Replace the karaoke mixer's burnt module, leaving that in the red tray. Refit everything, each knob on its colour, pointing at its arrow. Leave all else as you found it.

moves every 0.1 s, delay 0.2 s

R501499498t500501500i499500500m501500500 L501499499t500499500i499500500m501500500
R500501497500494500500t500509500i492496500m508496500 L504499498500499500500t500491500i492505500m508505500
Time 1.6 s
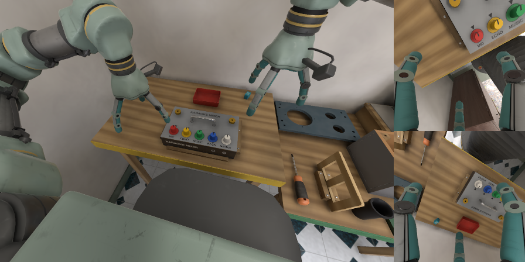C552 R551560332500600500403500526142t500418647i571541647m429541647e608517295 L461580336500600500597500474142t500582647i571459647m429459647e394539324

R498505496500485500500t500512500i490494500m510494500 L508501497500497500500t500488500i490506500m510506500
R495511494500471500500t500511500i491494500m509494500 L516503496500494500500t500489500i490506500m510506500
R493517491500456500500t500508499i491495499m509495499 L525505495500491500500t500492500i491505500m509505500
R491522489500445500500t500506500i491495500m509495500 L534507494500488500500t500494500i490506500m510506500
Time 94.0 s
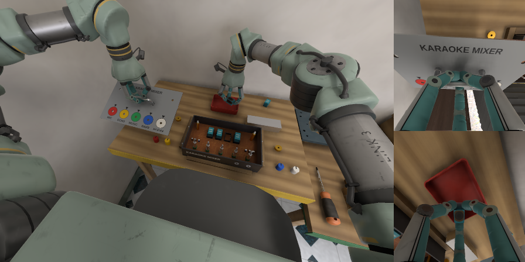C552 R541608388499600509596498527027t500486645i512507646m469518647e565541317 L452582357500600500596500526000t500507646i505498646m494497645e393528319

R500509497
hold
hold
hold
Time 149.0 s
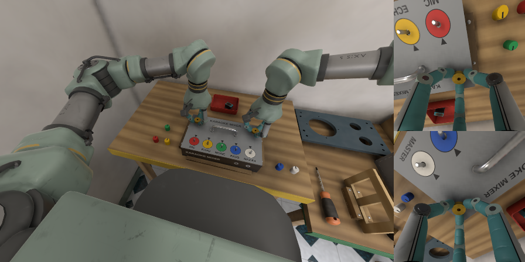C552 R558604338500600500507500600020t500481646i516508646m485509645e609521295 L504604352500600500400500505020t500517647i516490646m484492646e435555344

R499498499500570500500 L500498499500569499500t500488494i486510492m514506492
R499498499500569500500 L500498499500569499500
R499498499500569500500 L499498499500570500500
R499498499500569500500 L499498499501570500500t500490496i487510493m514506494
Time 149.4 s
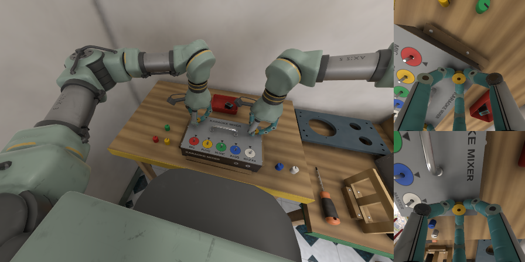C552 R558604338500600500579500562020t500482646i515508646m485509646e610523295 L504604352500600500436500577020t500517647i516490646m485492646e434548344

R499498499500570500500 L499498499500570500500t500490495m514506493
R499498499500570499500 L499498499500569500500t500489495i487510492m515507492
R499498499500570499500 L499498499500569500500
R499498499500569499500 L499498499500569500500t500487494i485511491m517508491e502489499
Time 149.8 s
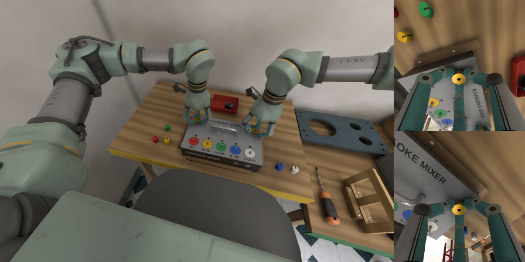C552 R558604338499600500600501493020t500482646i515509646m485509646e611525295 L504604352500600500505500600020t500517646i516490646m484491646e434542343

R499498500501569500500 L499498500500570500500t500489495i487510493m516507492
R499498500501570500500e500506502 L499498500500570500500t500487494i485511491m518508491
R499498500501570500500 L499498500500569500500t500486493i484512490m520509489
R499498500500570500500m516488490 L499498500500569500500t500485493i483513490
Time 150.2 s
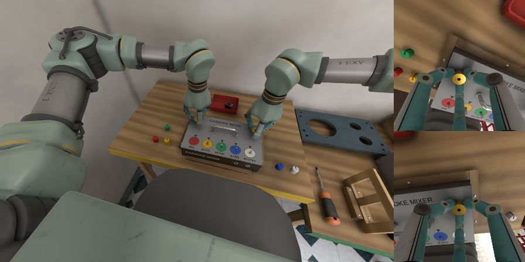C552 R558604338500600500562500421020t500482645i515509646m485509646e612528296 L504604352500600500577500564020t500517646i516490646m484491646e434538343

R499498500500569500500 L499498500500569500500
R500498500500569500500 L499498500500570500500
R500498500500569500500 L499498500500570500500
R500498500500570500500 L499498500500570500500
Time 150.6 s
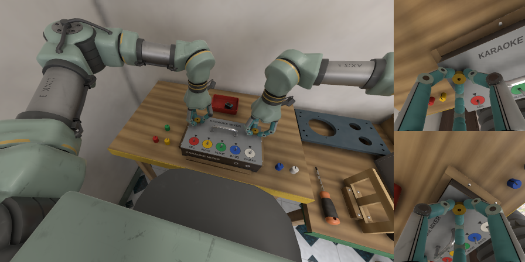C552 R558604338500600500472500404020t500482645i515509646m485509646e612530296 L504605352500600499597500475019t500517646i515491646m484491646e435533342

R499498500500570499500 L499498500500569500500
R499498500500570499500 L500498500500569500500
R500498500500570500500 L500498500500569500500
R500498500500569500500 L500498500500570500500
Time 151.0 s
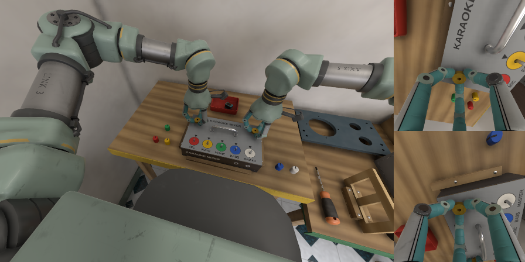C552 R558604338500600500410500457020t500482645i515509646m485509646e614534296 L504604352500600499546499411019t500517647i516491646m484492646e436530342

R500498499500568500500 L500498500501568500500
R500498499500560500500 L500498500501560500500
R500498499500549500500 L500498500501548500500
R500498499500530500500 L500498500500530500500
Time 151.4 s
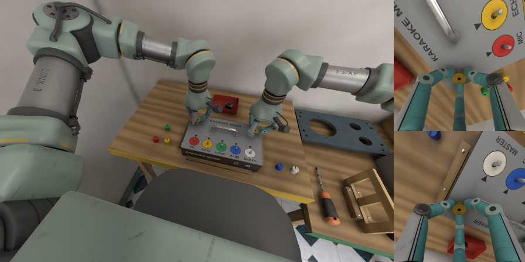C552 R558605338500600499407500538020t500482646i515508646m485509646e614539296 L504604352500600500465499406019t500517647i516491646m484492646e437526341

L500498500500515500500
hold
hold
hold
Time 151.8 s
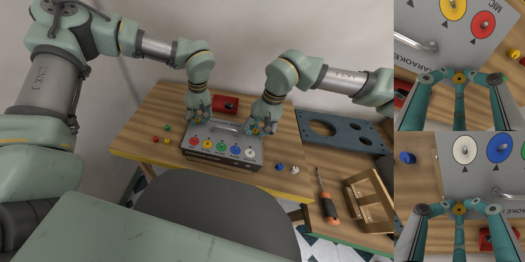C552 R558605338500600499433500574020t500482646i515508646m485509646e615542296 L504604352500600500428500431019t500517647i516491646m485492646e438525341

hold
R500497499t500507498i491495496m508494496 Lt500492496i491507495m510504495
R500497499500498500500t500499500i499500500m501500500 L500497500501497500500t500499500i499500500m501500500
R500497499500487500500t500499500i501501500m499501500 L500498500501486500500t500501500i501499500m499499500
R500499499500472500500t500498499i502501499m498501499 L500498499501471500500t500502500i502498500m498499500
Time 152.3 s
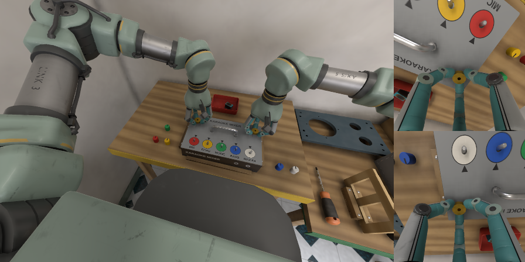C552 R558604338500600499433500574021t500481646i516509646m485509646e615542296 L504604352500600500427500432020t500518647i516491647m484492646e438525341

R500499499500453500500t500498499i502501499m498501499 L500499499500453500500t500503499i502498499m497498499
R499499499501440500500 L500499499500440500500t500504499i503498499m496498500
R499499499500433500500 L500500499500433500500
R499499499500430500500i501501500m499501500 L499500499500431500500
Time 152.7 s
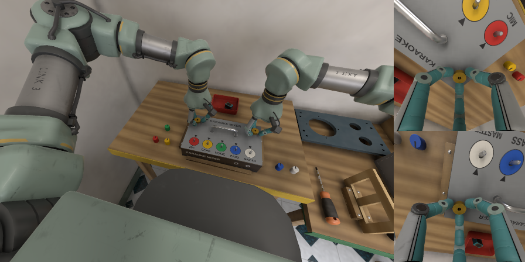C552 R558604338500600499410500544026t500478645i518510646m483510645e615540296 L504604352500600500458500409027t500522647i519489646m482490646e437526341

R500498499500430500500t500499501i501501501m498501501 L499499499500431500500
R500499498500429500500i502501501m498501501 L499498499500430500500m499499500
R500498498500430500500t500499501 L500499498500430500500
R499499499500430500500e495487501 L500499498500430500500
